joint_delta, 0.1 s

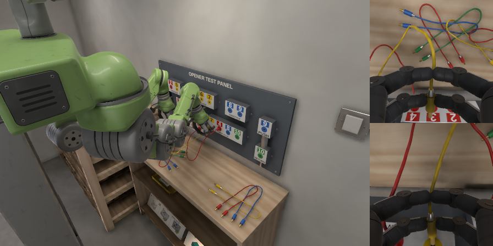R joints -35 49 3 49 128 113 88, 632 108 160, 27 -13 -95, 4 99 -13, 0, tips 19 -7 131, 18 6 131, -18 11 129, -18 -12 129. L joints 7 -15 73 64 118 151 21, 509 246 218, 12 0 -99, -1 100 0, 0, tips 19 8 130, 18 -5 131, -18 -12 130, -18 11 129. Torso joints 758. Base. Camera -58 -574 805, 54 67 -51, 75 -66 -6

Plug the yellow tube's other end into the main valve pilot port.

R504516491483509484507500t500510493i500483488m500487492r500514492 L500500500500500500500501t500490494i500516490m500514492r500486493 B500500500
